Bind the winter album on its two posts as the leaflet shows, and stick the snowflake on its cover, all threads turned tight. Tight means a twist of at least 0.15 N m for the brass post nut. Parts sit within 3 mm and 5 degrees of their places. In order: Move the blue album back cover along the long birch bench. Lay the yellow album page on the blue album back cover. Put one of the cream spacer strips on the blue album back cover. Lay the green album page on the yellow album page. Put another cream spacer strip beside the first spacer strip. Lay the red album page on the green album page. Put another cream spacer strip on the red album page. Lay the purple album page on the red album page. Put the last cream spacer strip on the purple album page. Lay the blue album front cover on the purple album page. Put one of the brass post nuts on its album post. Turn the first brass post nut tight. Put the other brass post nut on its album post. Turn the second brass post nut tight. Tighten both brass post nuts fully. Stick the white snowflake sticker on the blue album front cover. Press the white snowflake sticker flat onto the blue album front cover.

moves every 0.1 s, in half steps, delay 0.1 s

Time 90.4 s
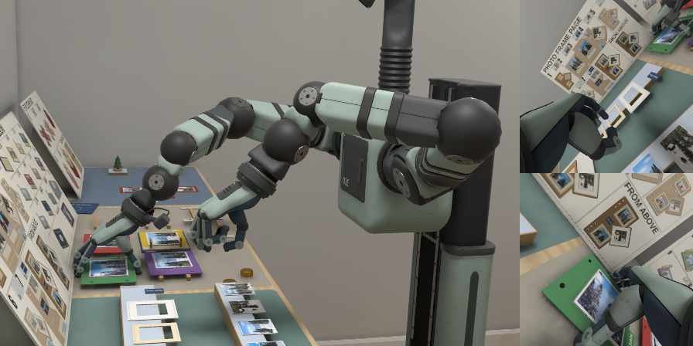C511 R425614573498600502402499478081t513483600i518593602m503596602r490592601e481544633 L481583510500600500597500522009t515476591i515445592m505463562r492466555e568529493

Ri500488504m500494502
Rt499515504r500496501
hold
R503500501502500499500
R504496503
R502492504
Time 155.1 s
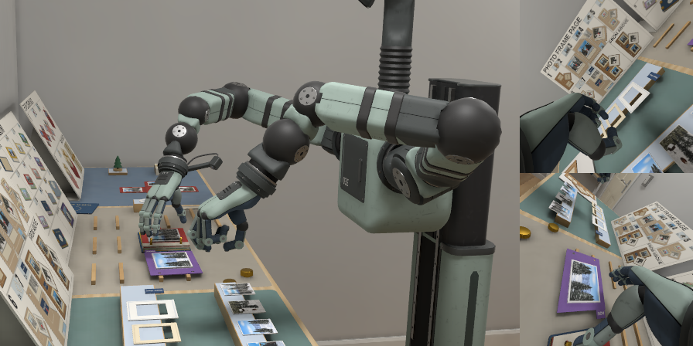C511 R451599603508600495453499412081t513479598i518597599m503598600r490599597e480539691 L481583511500600500597500522009t515476591i515445592m505463562r492466555e568529493

R509500478503540505500
R509500478503538505500
R511498477504538505500
R511498477504538505500e491482435
R508498476504538505500e493484430
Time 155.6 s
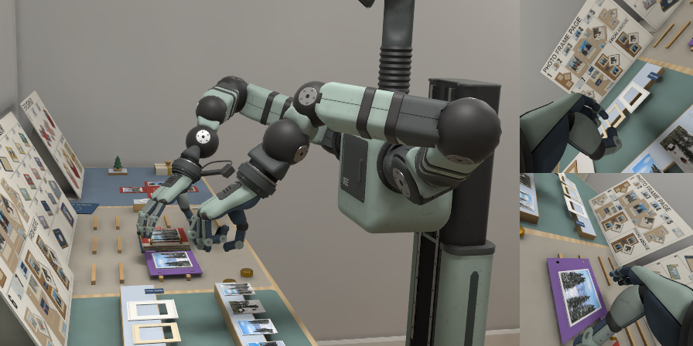C511 R453599597502600496425499434081t513481599i518599599m503599600r490599597e478534679 L481583511500600500597500522009t515476591i515445592m505463562r492466555e568529493

R508500476504538505500e496482422
R509498478505540502500e504472416
R509498478505538502500e514462413
R508500480505534502500e522460416
R507504483504530503500e524466424
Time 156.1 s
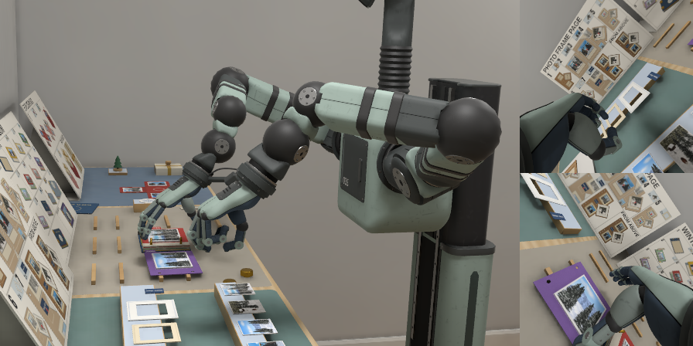C511 R454599590499600501407499463081t513481599i518599599m504599600r490599597e480526658 L481583510500600500597500522009t515476591i515445592m505463562r492466555e568529493

R505516491503520501500e518480445
R503524496501510502500e512492465
R501516502e506498484
R501506502
hold
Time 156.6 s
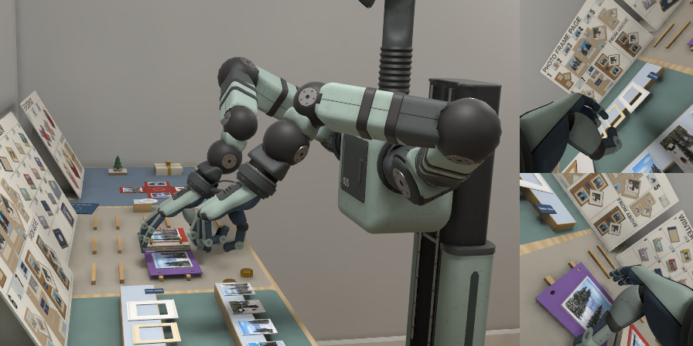C511 R455603588498600503403499475081t513481599i518599599m503599600r490599597e483522650 L481583510500600500597500522009t515476591i515445592m505463562r492466555e568528493

hold
R501512502
R501526502
R499536503499500498500
R499538503
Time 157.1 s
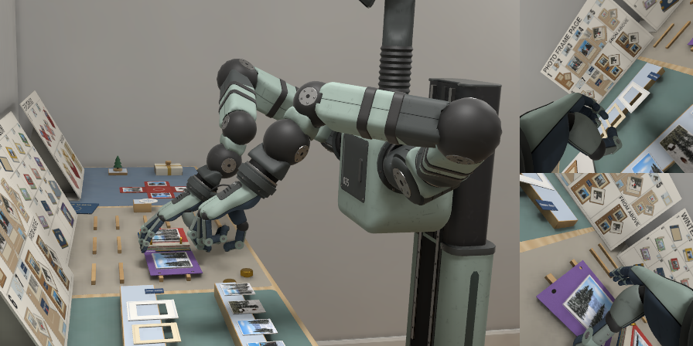C511 R455607588498600503403499475081t513481599i518599599m503599600r490599597e482525649 L481583510500600500597500522009t515476591i515445592m505463562r492466555e568528493

R502536504
R504528503
R504514503
R501504502
hold
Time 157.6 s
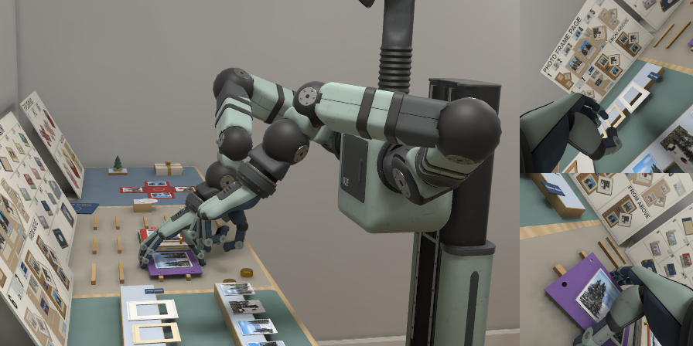C511 R455614589499600502403499475081t513481599i518599599m503599600r490599597e480529648 L481583510500600500597500522009t515476591i515445592m505463562r492466555e568528493

hold
Rt500502501i500496502m500498501r500499501
Rt500505502i500493504m500495503r500495503
Ri500493504m500495503
Rt500502501i500497501m500494503r500495503
Ri500495502m500498500r500494503
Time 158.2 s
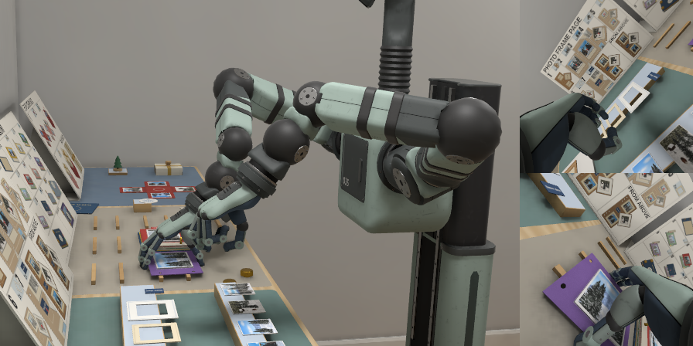C511 R454614588498600502403499475081t512483600i518595602m503597602r490595599e480529648 L481583510500600500597500522009t515476591i515445592m505463562r492466555e568528493

Rt500507502i500492503m500497500r500494502
Rt500515504i500489503m500495500r500498501
Rt500517505i500489504m500495501
Rt500517504i500487504m500495501
Rt500516504r500496501
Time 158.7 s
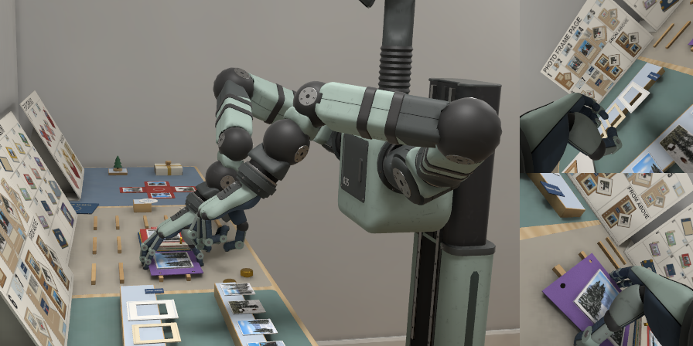C511 R455614588498600502403499475081t513485601i518594602m504593602r490594601e480529648 L481583511500600500597500522009t515476591i515445592m505463562r492466555e568528493

hold
R501498502i499485505
R501496502
R501492502
R502488504
R502486504
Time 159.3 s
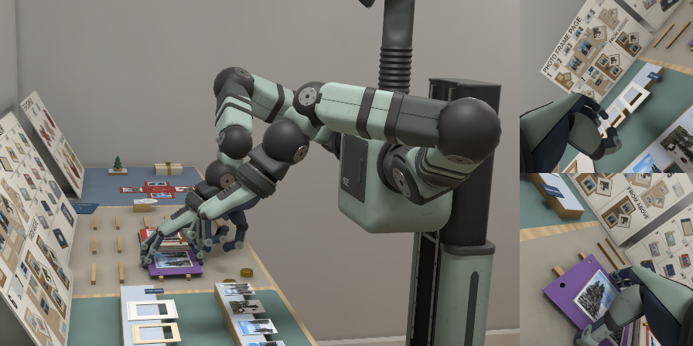C511 R454612588499600502403499475081t514485601i517594602m503593602r490593601e481528648 L481583510500600500597500522009t515476591i515445592m505463562r492466555e568528493

R501486502t498515503m500497501
hold
hold
hold
R504506503t497514503i500486504
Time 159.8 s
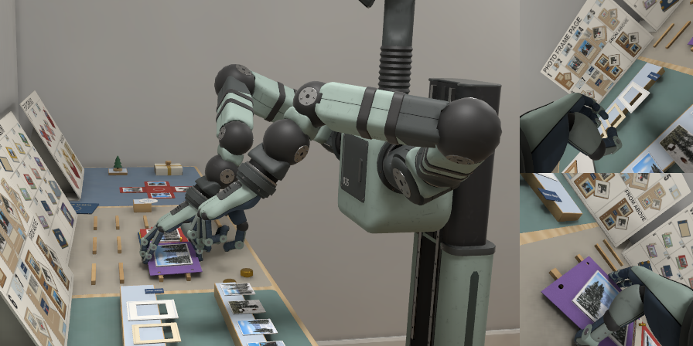C511 R454611588499600502403499475081t513486601i517594602m503594603r489593600e481527648 L481583510500600500597500522009t515476591i515445592m505463562r492466555e568528493

R504512503
R502514504
R502510504t498510503i500489504m500497501r501497501
R502506504t500503501i500496501m500499500r500499500
Rt501500500i500499500m500501500r500501500
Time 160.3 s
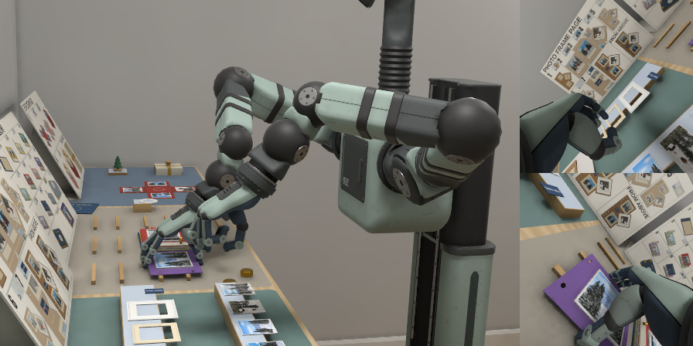C511 R455613589499600502403499475081t513485601i517595602m503594603r490594600e481528648 L481583510500600500597500522009t515476591i515445592m505463562r492466555e568528493

Ri500500499m500501499
R501500502t500499499i500501500m500501499r500501499
Rm500501499r500501499
Rt499497498i500502499m500503498r500503498
Rt498497498i500502498m500503498r500503498
Rt499497498i500502498m500502499
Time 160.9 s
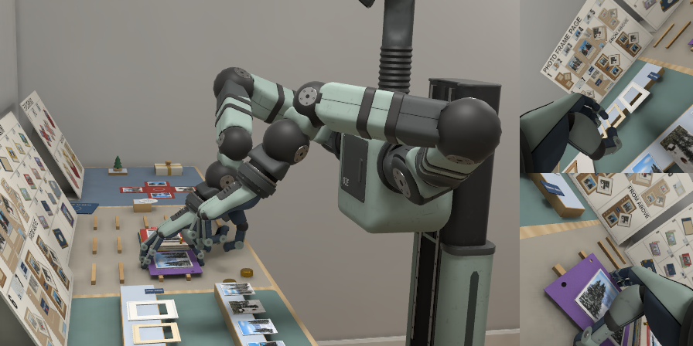C511 R454614589499600502403499475081t513482599i517597601m503597601r490597599e481528648 L481583510500600500597500522009t515476591i515445592m505463562r492466555e568528493

Rt500499499i500502497
R501496502t501501500i500503496
R501486502t501501501i500502497r500501499
R501472502i500502499
R504466503t500499500i500500501
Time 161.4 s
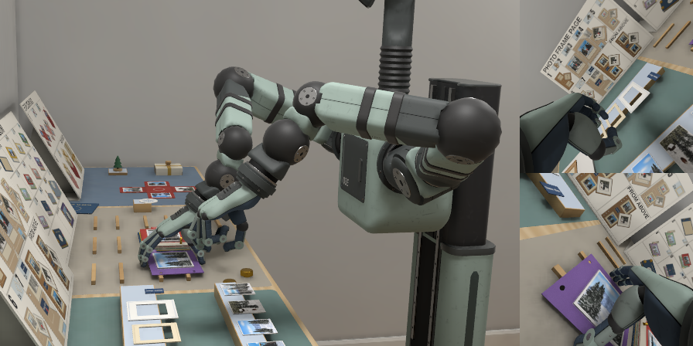C511 R454612589499600502403499475081t513481598i517599598m503598600r489599597e481527648 L481583510500600500597500522009t515476591i515445592m505463562r492466555e568528493

R504468503i500499501
R501478502m500501500
hold
R501498502i500499500
hold
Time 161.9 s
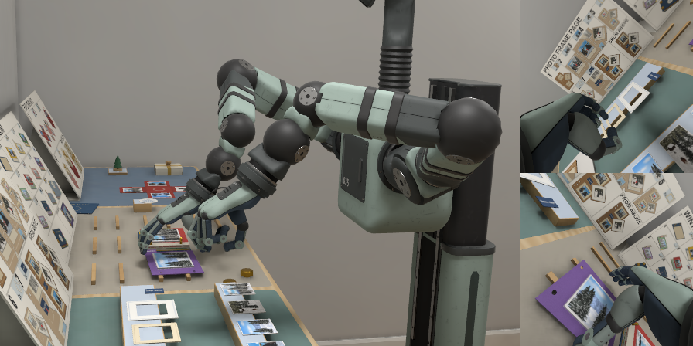C511 R455607589499600502403500475081t513480598i517598599m503599600r489599597e482524649 L481583510500600500597500522009t515476591i515445592m505463562r492466555e568528493

hold
R502508504498498501500
R503516505
R503524505e490522498
R504526505
R502524504
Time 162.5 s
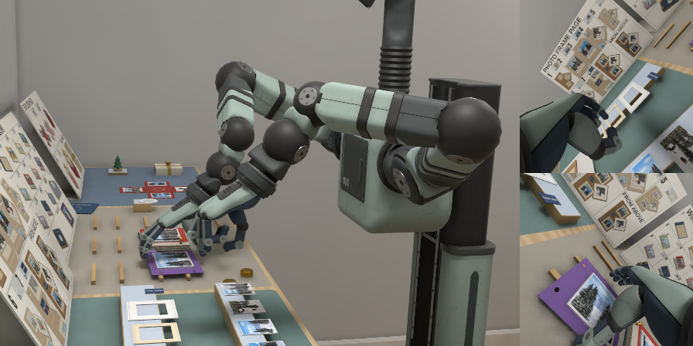C511 R455611589499600502403499474081t513480598i517598599m503599600r489599597e481527649 L481583511500600500597500522009t515476591i515445592m505463562r492466555e568528493

R504520503501498502500
R501510502
hold
hold
Rt500501501m500498501r500499501
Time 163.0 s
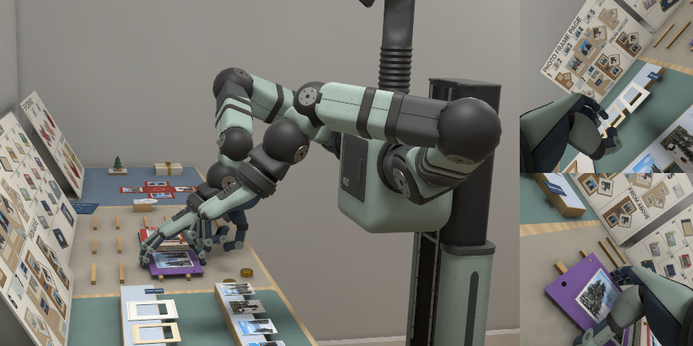C511 R455614589498600502404498473081t513480598i517598599m503599600r489599597e480529649 L481583510500600500597500522009t515476591i515445592m505463562r492466555e568528493

Rt500505502i500497502m500495503r500496503
Rm500495503r500495503
Rt500504502i500497502m500495503r500495503
Rt500501501i500497502m500495502r500496502
Ri500499500m500498500r500496502
Rt500508502i500497501m500496500r500498500
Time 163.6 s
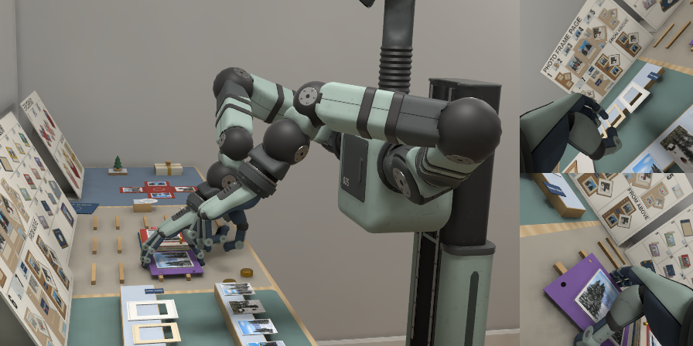C511 R455614589497600502404498473081t513483600i517595601m503595603r489594600e480528649 L481583510500600500597500522009t515476591i515445592m505463562r492466555e568528493

Rt500515504i500494502m500495501r500498501
Rt500516504i500493502m500495501
Rt500515504i500491503m500493502r500498501
Ri500490504r500496501
R501498502
R502496504
R502492504t499515503i500491503
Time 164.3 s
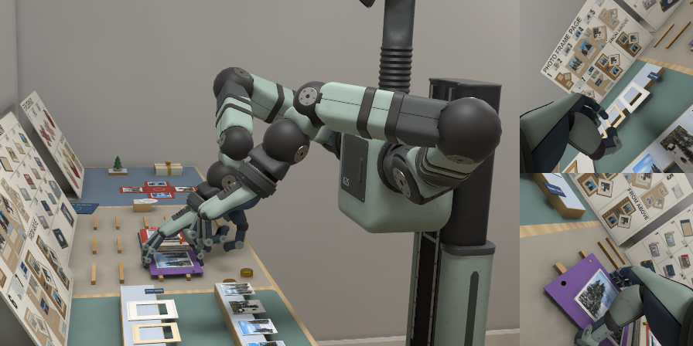C511 R455613589498600502404498473081t513486601i517594601m503593603r489593600e480528649 L481583510500600500597500522009t515476591i515445592m505463562r492466555e568528493

R503488501
R503486501
R501486502
Rt497513503i500490503r501497501
hold
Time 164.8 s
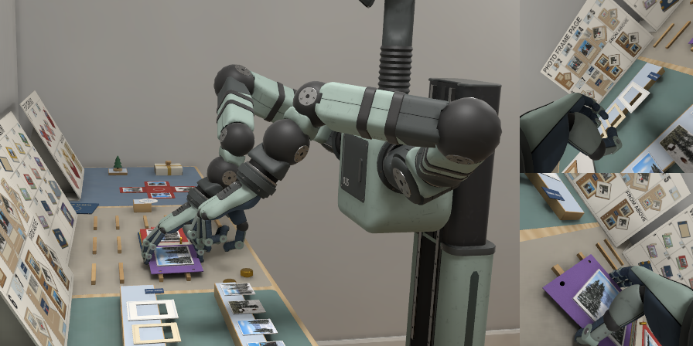C511 R455611589498600502404498473081t514487601i517595601m503593603r489594600e481526649 L481583510500600500597500522009t515476591i515445592m505463562r492466555e568528493

hold
R502486504
R503472505
R500462518
R493460537
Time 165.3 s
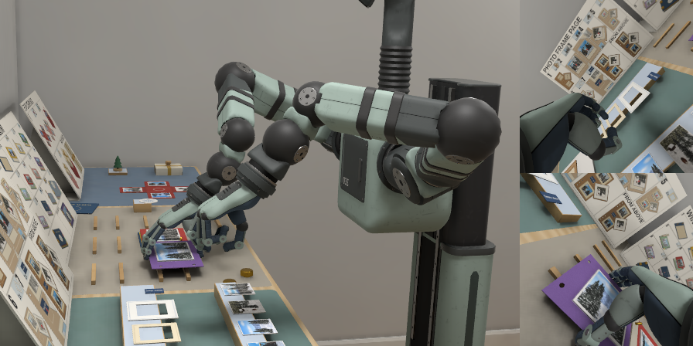C511 R455607590498600502404498473081t512486601i517594601m503593603r490594600e482523652 L481583510500600500597500522009t515476591i515445592m505463562r492466555e568528493

R484474565497500499500
R478492588e491504593
R475502601e494512607
R475504605498500501500
R477502604
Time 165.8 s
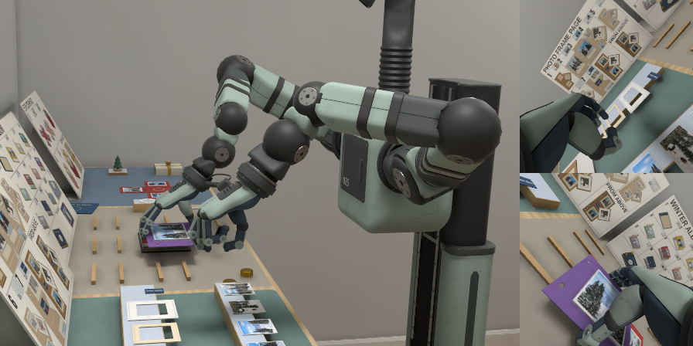C511 R450604610498600501404498473081t512486601i517594601m503593603r490594600e481523676 L481583511500600500597500522009t515476591i515445592m505463562r492466555e568529493

R478502602498502501500t500514503r500496501
R480502592497502499500
R482502577
R486502560498500501500e519526564
R492500539
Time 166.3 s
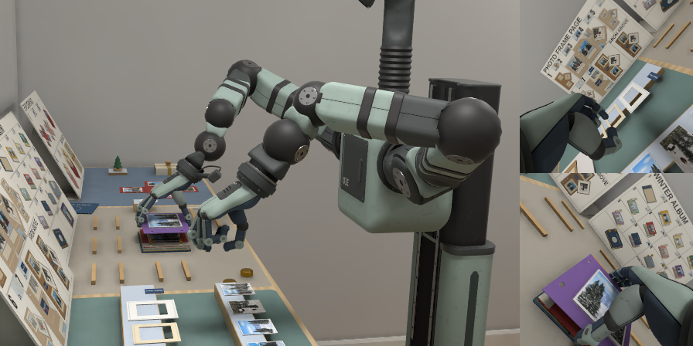C511 R444604633498600499403498474081t513486601i517594601m503593603r490594600e487528699 L481583511500600500597500522009t515476591i515445592m505463562r492466555e568529493

R496500520
hold
hold
R503498501
R503498501
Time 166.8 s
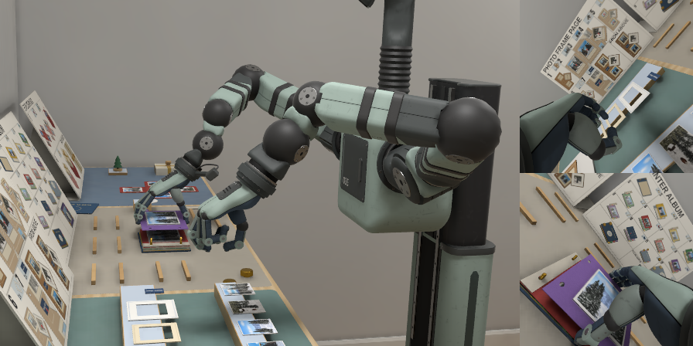C511 R443604636497600498403497474081t513486601i517594601m503593603r490594600e488529702 L481583511500600500597500522009t515476591i515445592m505463562r492466555e568529493

R504500494
R507502486
R508504479
R508504479
R507506481
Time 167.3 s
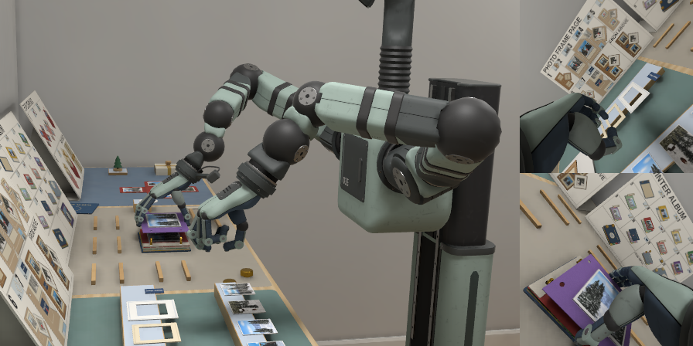C511 R444605632498600499403497474081t513486601i517594601m503593603r490594600e486528698 L481583511500600500597500522009t515476591i515445592m505463562r492466555e568529493

R505506487
R504508494
R502508499t498513503m501495501
R501510502
R501510502
